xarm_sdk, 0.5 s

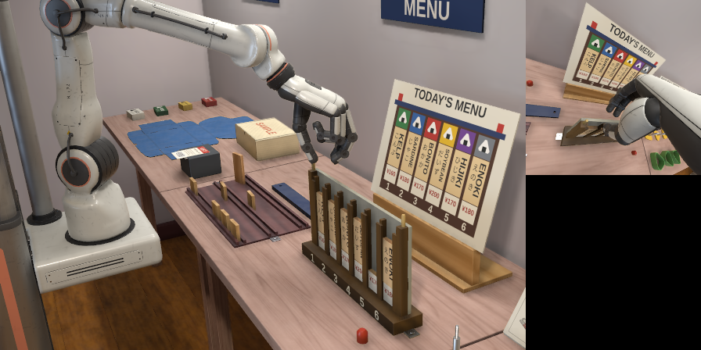R 540 -293 267, 1 -2 -100, 90 -43 2, 27, tips 21 42 177, 33 91 178, 9 91 178, -14 57 94, -31 56 85. Base. Camera -73 -1465 732, 34 87 -36, 92 -39 -8
arm.set_servo_cartesian([540.2, -292.6, 267.4, 178.9, 0.5, 64.3])
arm.set_gripper_position(168)
arm.move_thumb(21.1, 42.4, 176.5)
arm.move_index(33.4, 90.7, 177.8)
arm.move_middle(9.2, 90.5, 177.9)
arm.move_ring(-13.9, 57.1, 94.0)
arm.move_little(-30.6, 55.6, 84.9)
base.move(0.0, 0.0, 0.0)

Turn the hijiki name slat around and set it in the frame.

arm.set_servo_cartesian([541.1, -207.3, 268.7, 179.4, 0.6, 45.9])
arm.set_gripper_position(167)
arm.move_thumb(21.2, 42.7, 176.6)
arm.move_index(33.4, 90.8, 177.8)
arm.move_middle(9.2, 90.6, 177.9)
arm.move_ring(-13.9, 57.1, 94.1)
arm.move_little(-30.4, 55.6, 84.9)
base.move(-0.2, -0.1, 0.0)
